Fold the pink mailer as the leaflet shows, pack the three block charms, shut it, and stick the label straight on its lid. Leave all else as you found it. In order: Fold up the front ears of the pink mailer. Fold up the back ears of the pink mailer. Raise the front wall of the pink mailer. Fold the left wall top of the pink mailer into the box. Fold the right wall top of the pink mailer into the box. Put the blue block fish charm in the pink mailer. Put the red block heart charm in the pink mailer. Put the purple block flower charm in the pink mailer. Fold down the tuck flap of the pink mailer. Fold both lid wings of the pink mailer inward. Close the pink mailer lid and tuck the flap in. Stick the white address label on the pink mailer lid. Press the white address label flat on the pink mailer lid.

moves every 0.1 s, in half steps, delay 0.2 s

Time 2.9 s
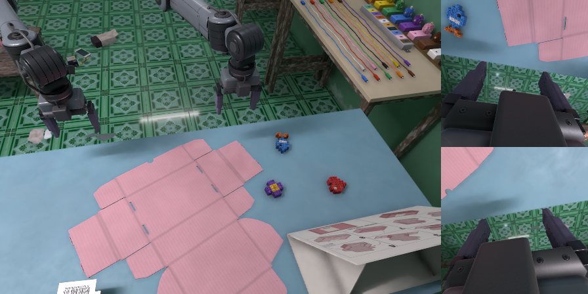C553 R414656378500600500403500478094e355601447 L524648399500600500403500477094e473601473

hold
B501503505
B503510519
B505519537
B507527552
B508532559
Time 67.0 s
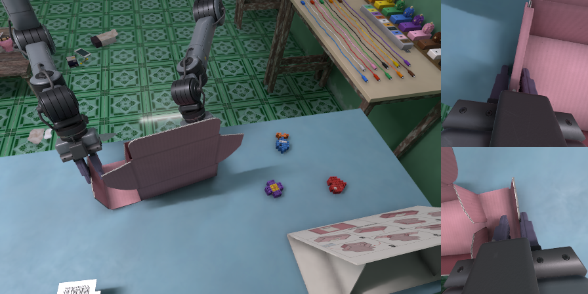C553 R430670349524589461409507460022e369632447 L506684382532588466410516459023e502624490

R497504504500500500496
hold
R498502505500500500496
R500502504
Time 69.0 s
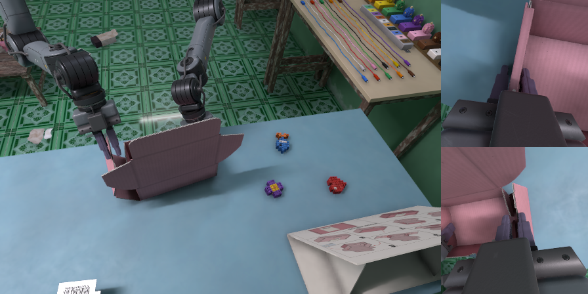C553 R445651356523589460408506460029e369631437 L506684382532588466411516458023e502624490

R404506466489500492500
R400508461490500494500
R405514463
R418518468
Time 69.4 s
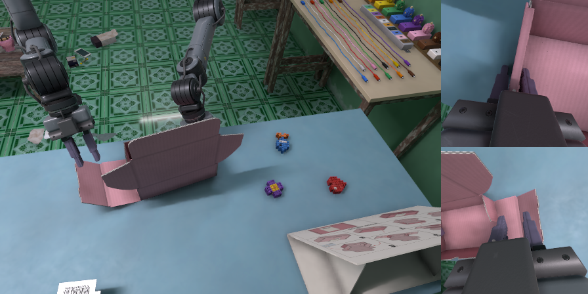C553 R426652348529584454409509459030e373633451 L506684382532588466411517458023e502624490

R452512483
R483504497
hold
hold
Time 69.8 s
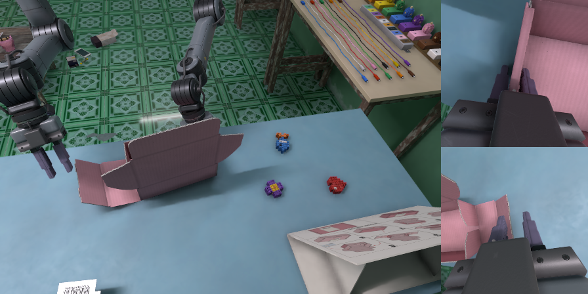C553 R415654343529584454409509459030e381632454 L506684382532588466411517458023e502624490

R503538505504500505515
R508576507510500506500
R508588507512500507500
R508588507512498507500
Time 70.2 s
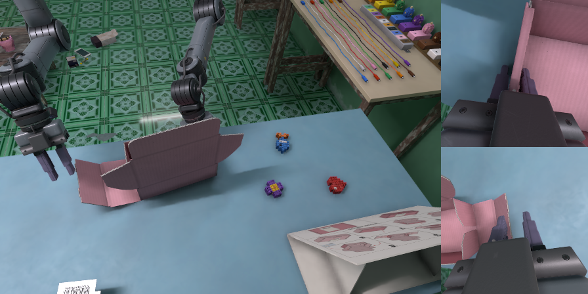C553 R416662343527586456409508460030e376632453 L506684382532588466411517458023e502624490

R501592506
R498590505
R512540512
R532482520500500500496
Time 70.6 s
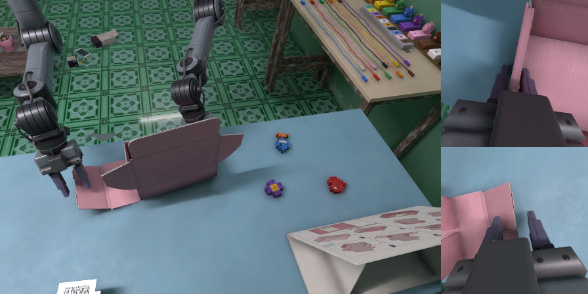C553 R418681343524589461409507459045e373632450 L506684382532588466411517458023e502624490

R545448525
R547440524
R539460521
R525484515
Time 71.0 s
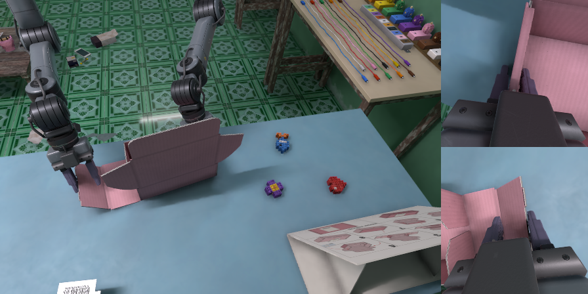C553 R427673348524589461409507460045e371633449 L506684382532588466411517458023e502624490

R511498510500500500496
hold
R497502504500500500496
hold
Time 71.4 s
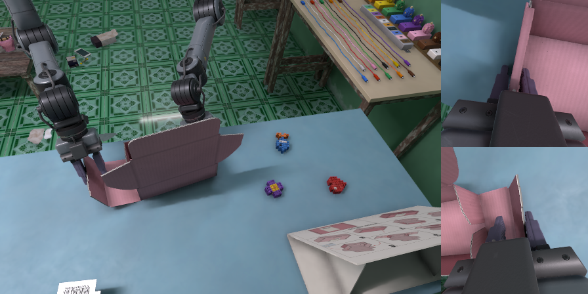C553 R430670349524589461409507460037e370633448 L506684382532588466411517458023e502624490

R498502505502500499496
hold
R497502504500500500496
hold
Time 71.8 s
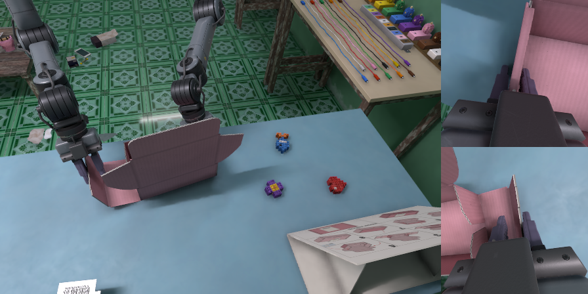C553 R430670349524589461409507460029e371632449 L506684382532588466411517458023e502624490

R497502504500500500496
hold
R497502504500500500496
hold
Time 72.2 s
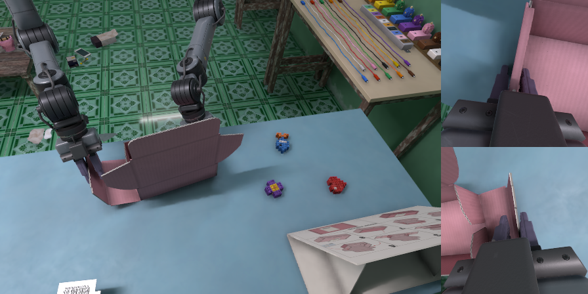C553 R430670349524589461409507460021e371632449 L506684382532588466411517458023e502624490

R497502504501500502496
hold
R497502504500500500496
hold
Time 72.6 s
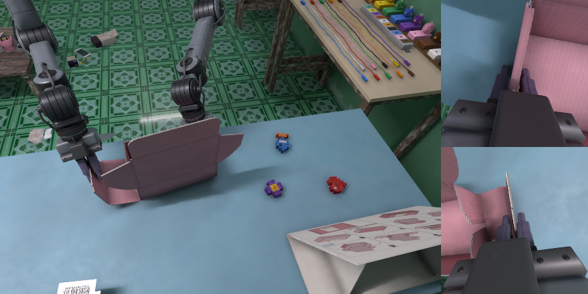C553 R430671349524589461409507460013e371632448 L506684382532588466411517458023e502624490

R495502503500500500497
hold
hold
R492496502
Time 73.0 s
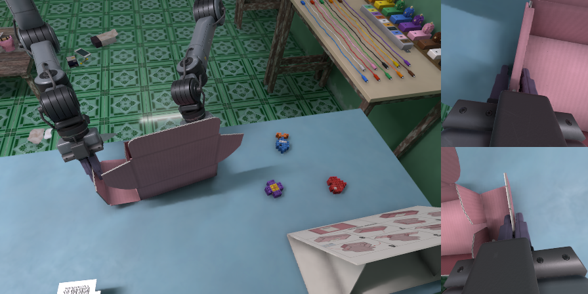C553 R431671350525589462409508460007e372632449 L506684382532588466411516459023e502624490

R496472502499500503497
R504448505
R516434510
R529428515
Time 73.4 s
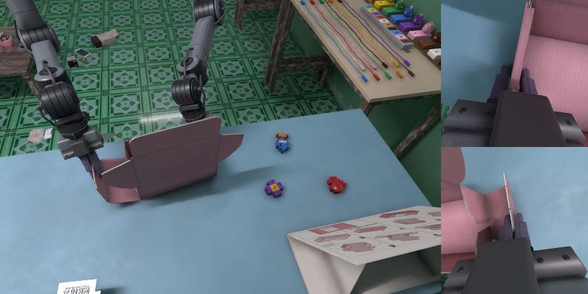C553 R433665351525589462409509460007e372632448 L506684382531589465410515459024e501625491

R548434522 L494526507498498492497
R557448526497498504508 L494528507
R536470520
R509486509
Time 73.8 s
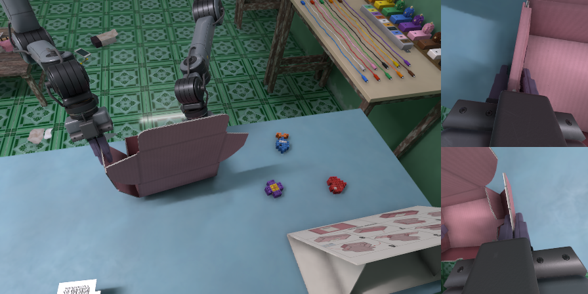C553 R442654354524589462408508461006e371632442 L506684382528589464409513460025e500625492

hold
hold
hold
hold
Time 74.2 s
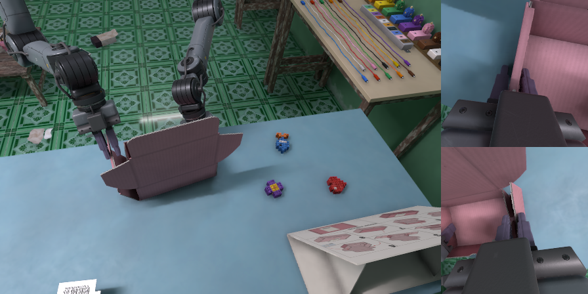C553 R445651356524589461409507460014e370631437 L505684382531589466410515458022e501625491

hold
hold
L497502504500500500500
hold
hold
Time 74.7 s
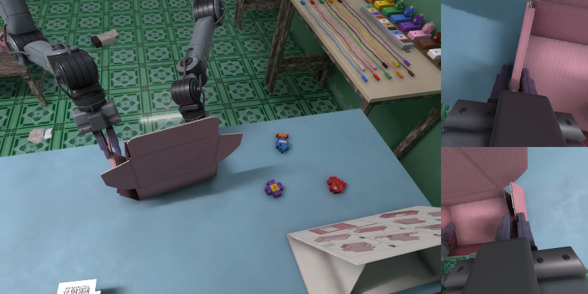C553 R445651356524589461409507460014e370631437 L506684382531589467410516458022e501625490

hold
hold
R470502492496502497515 L501512502495504494504
R441502484490502494500 L502518504494508492500
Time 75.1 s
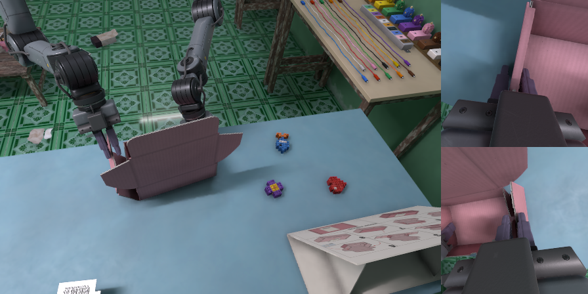C553 R445651356524589461409507459014e370631437 L505684383531589467410515459022e501625490

R426504480488502493500 L501522506497506493500
R424508476489504492500
R421512473493502494500
R421516473
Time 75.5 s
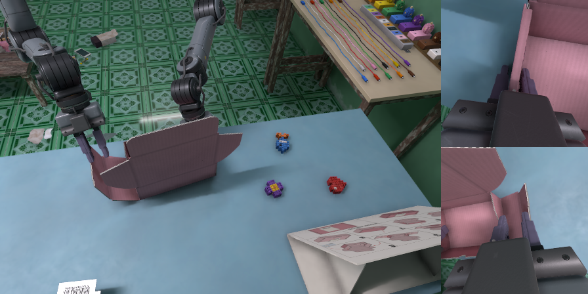C553 R432651352527585455409508460029e368633449 L505684382532588464410517461024e502624491

R431518475
R441516477
R464510489 L499520507
hold
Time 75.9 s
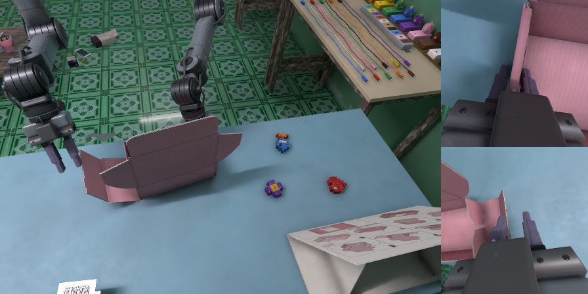C553 R417655345529583453409509460029e380632456 L506684382532588465410517461026e502624491

hold
hold
hold
hold
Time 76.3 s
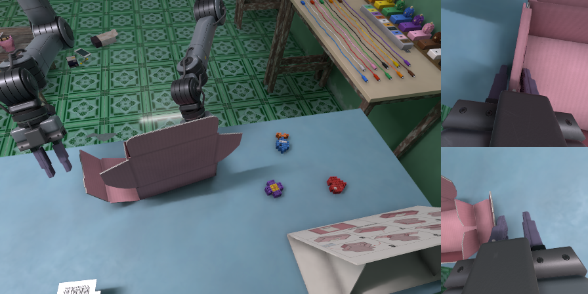C553 R414655344528583453409509461029e380632456 L506684382532588465409518461026e502624491

R499502503
hold
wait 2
Re484502494
Re474504488
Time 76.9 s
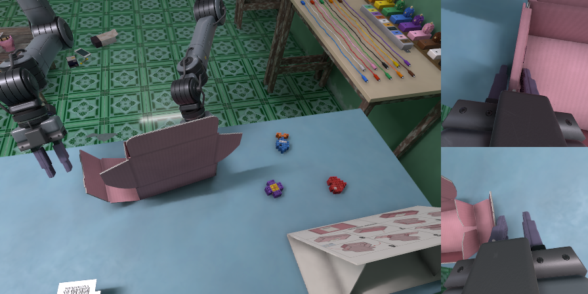C553 R414655344528583453408509461029e380632456 L506684382532588465409518461026e502624491

Re474504488
Re478502486
Re476502483
Re475502481
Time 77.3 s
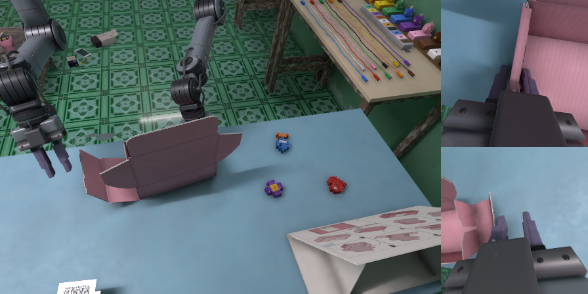C553 R414655344528583452408509461029e375632454 L505684382532588465409518461026e502624491

R500528504510500498500e505498482
R505568506523500493525e550494483
R519576513523498491500e539496488
R536554520511498495500e492500497
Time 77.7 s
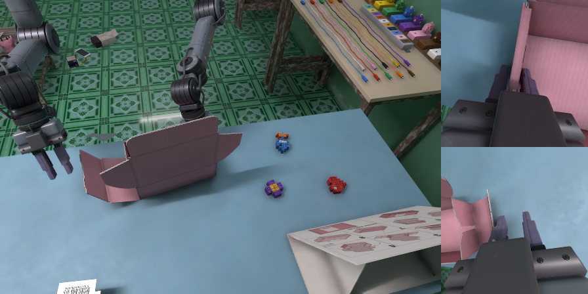C553 R414662344530586460409514462029e375632449 L505684382532588465409518461026e502624491

R545530525e468504502
R554514530
R561492531
R563472530
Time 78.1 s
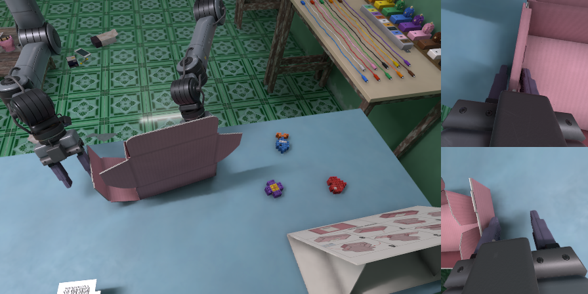C553 R423670348532588464409518462054e373632449 L505684382532588465409518462026e502624491

R574474534
R584488537
R577502536
R566514531501500502500
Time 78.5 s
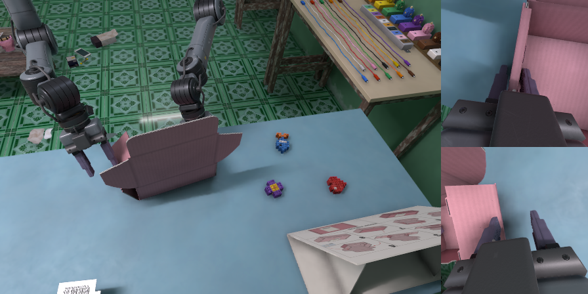C553 R440664355532587464409518462054e370632446 L505684382532588465409518462026e502624491

R551524524500500504500
R542538522498498510500
R518548514493498519500
R495552504490500525496
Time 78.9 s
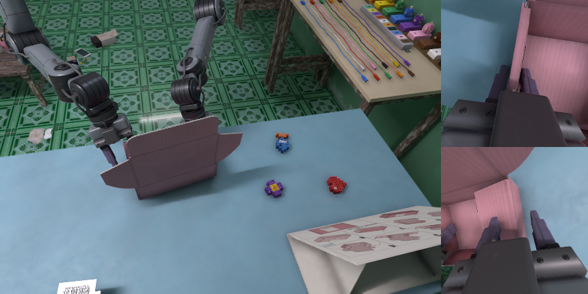C553 R453668360529588463409514462054e367631438 L506684382532588465409518462026e502624491

R483550497489500528500
R476548496491500527500
R478534495491500524500
R480520496492500521496
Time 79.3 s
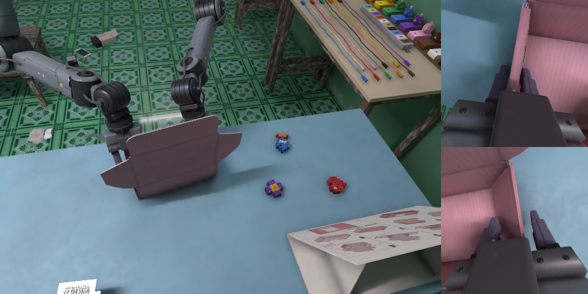C553 R451679360513589456408494461051e362627423 L506684382532588465409518462026e502624491

R480520496494500516500
R480530496497502508496
R484536499
R484540499502500504496
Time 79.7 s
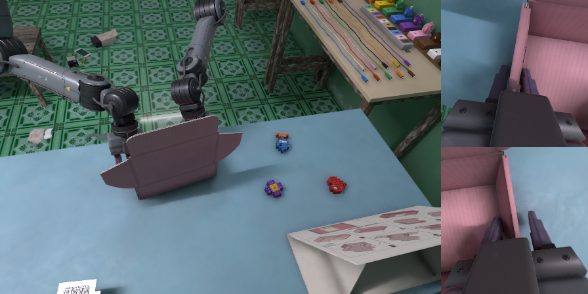C553 R450682359505588452409484462043e362624417 L506684382532588465409518462026e502624491

R484542499
R485536496498500501496
R488528497496500500500
R488518497494500501496
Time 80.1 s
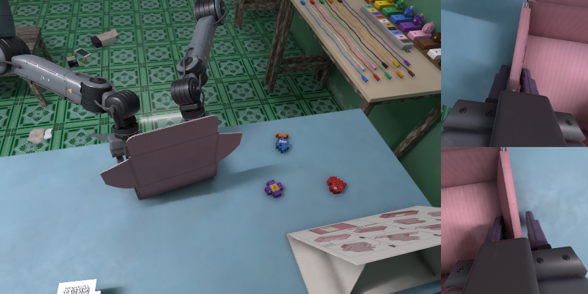C553 R450684360504589454409484462036e364625419 L506684382532588465409518462026e502624491

R489514496
R487514495495500503496
hold
R488516497494502501496
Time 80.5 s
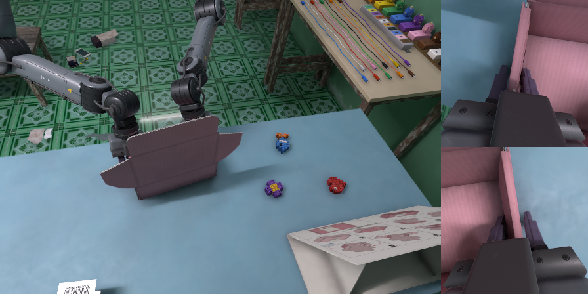C553 R450683360504589455409485461031e364625419 L506684382532588465409518462026e502624491

hold
R488516497495500503496
R487506495
R487492495495500503496
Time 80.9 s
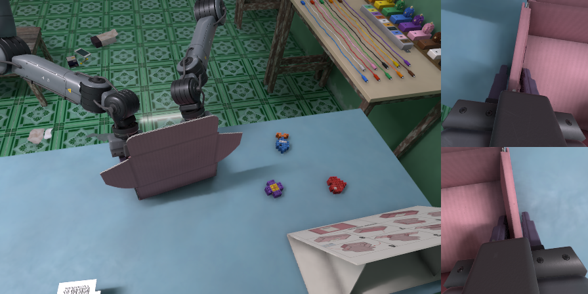C553 R450683360504589454409484462025e364625419 L506684382532588465409518462026e502624491

R487496495
R488514494
R488530494
R489544496
